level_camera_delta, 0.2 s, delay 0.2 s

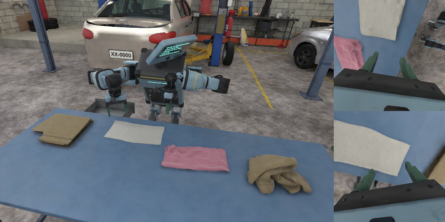R -278 629 1023, 0 100 1, -95 0 -31, 85. L 24 629 1064, -3 99 -16, 21 17 96, 60. Base. Camera 1588, 1 51 86, 100 -2 0

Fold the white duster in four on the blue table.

R502503489500506500500 L491503502502484501504 B500500500
